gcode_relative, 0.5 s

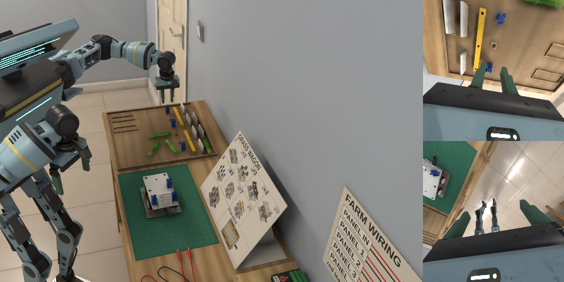R 458 -195 331, 0 0 -100, 0 -100 0, 110. L 290 662 104, 1 -1 -100, -74 -67 0, 32. Base. Camera 1216 -944 1220, -32 74 -59, 91 42 5

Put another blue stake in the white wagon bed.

T2 G91 G1 X-14.4 Y24.3 Z-19.8
